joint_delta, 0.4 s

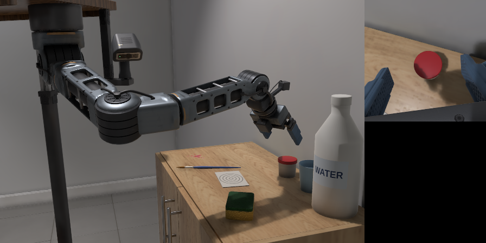R joints 48 74 -82 94 83 -58 167, 964 77 133, 38 54 -75, 82 -57 0, 94. Torso joints 229. Camera 917 -1006 428, -23 95 -22, 97 22 -3

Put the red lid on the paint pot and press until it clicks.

R521510510522514485502500
